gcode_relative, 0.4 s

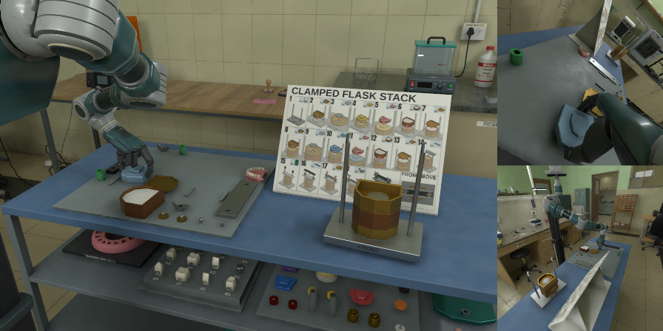R 503 87 882, 0 0 -100, 1 -100 0, 71, tips 15 2 124, 24 86 125, 7 90 125, -10 41 58, -21 41 53. Base. Camera -450 -585 1397, 86 29 -41, 31 -95 -2

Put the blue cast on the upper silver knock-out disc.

G91 G1 X3.4 Y-6.3 Z45.6 A-0.5 B0.5 C0.5 S56.6
M100 (thumb) 1.0 0.5 1.0
M100 (ring) 0.1 0.7 -1.3
M100 (little) -0.3 0.8 -1.7
